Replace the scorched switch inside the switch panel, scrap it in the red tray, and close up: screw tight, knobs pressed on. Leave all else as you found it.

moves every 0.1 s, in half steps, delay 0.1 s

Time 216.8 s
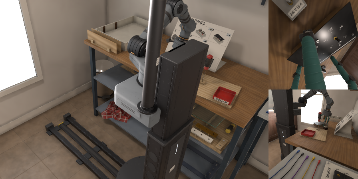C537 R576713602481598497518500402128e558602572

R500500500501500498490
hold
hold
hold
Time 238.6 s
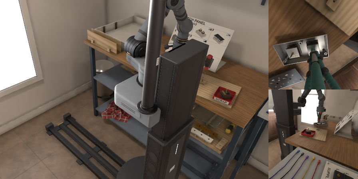C537 R580705581499600502567502426004e549587556

R501502498
hold
hold
R500500500499500502514
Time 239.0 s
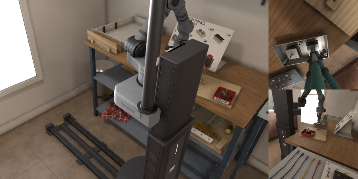C537 R580706581499600503566503425004e550588556

hold
R500500500500500500500
R500500500
hold
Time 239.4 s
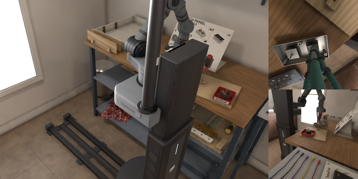C537 R580706581498600502566503425020e550588556

hold
R500482500500500500520
R499448502
R488434515500500500540
